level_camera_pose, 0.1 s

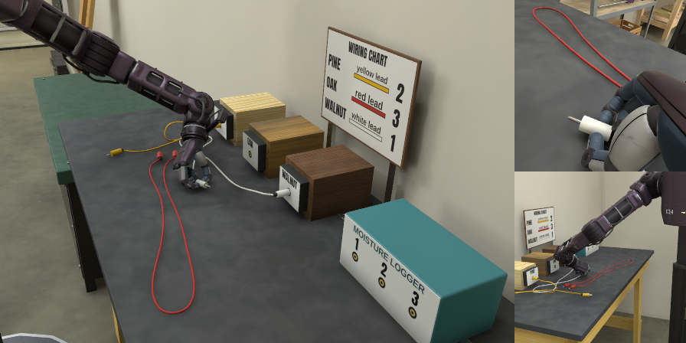R -120 580 1020, 41 83 -37, -67 0 -74, 2, tips 15 27 89, 16 48 90, 6 36 59, -8 34 53, -18 33 48. Base. Camera 586, 1 46 89, 100 -2 0
R470645505541583463433500426002t500500500i500500500m500500500r500500500l500500500 B500500500

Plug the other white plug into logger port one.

R470639505541583463433500426000t500506498i501494498m500500497r500500498l501500499
